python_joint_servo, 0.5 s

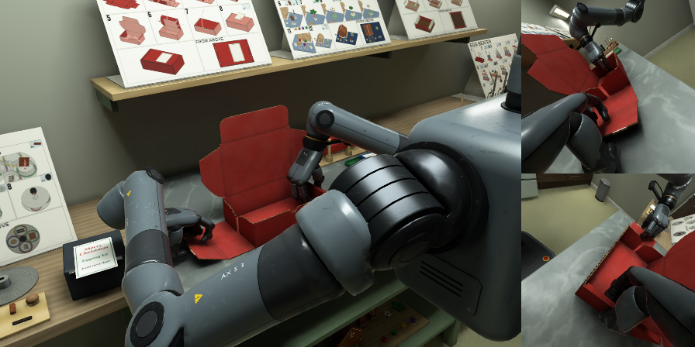R joints 41 26 -31 95 60 -97 -40, 559 -81 34, 1 -28 -96, 0 96 -28, 4, tips 16 34 123, 24 55 122, 6 56 121, -14 43 56. L joints 23 51 -14 92 96 -75 -59, 569 264 13, 6 -18 -98, -25 95 -19, 23, tips 18 -19 108, 26 -74 109, 6 -44 75, -13 -40 66. Torso joints 635. Base. Camera -172 525 555, 77 -47 -42, -54 -84 -5
right.servo_j([0.712, 0.456, -0.543, 1.665, 1.053, -1.693, -0.700])
right.gripper.move(0.004)
right.move_thumb(0.016, 0.034, 0.123)
right.move_index(0.024, 0.055, 0.122)
right.move_middle(0.006, 0.056, 0.121)
right.move_ring(-0.014, 0.043, 0.056)
left.servo_j([0.403, 0.898, -0.252, 1.599, 1.670, -1.310, -1.037])
left.gripper.move(0.023)
left.move_thumb(0.018, -0.019, 0.108)
left.move_index(0.026, -0.074, 0.109)
left.move_middle(0.006, -0.044, 0.075)
left.move_ring(-0.013, -0.040, 0.066)
torso.move(0.635)
base.move(0.000, 0.000, 0.000)

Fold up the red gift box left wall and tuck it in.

right.servo_j([0.703, 0.457, -0.559, 1.638, 1.045, -1.683, -0.714])
right.gripper.move(0.001)
right.move_thumb(0.022, 0.068, 0.106)
right.move_index(0.023, 0.041, 0.117)
right.move_middle(0.006, 0.044, 0.116)
right.move_ring(-0.014, 0.043, 0.057)
left.servo_j([0.434, 0.885, -0.305, 1.680, 1.627, -1.268, -0.925])
left.move_middle(0.006, -0.044, 0.074)
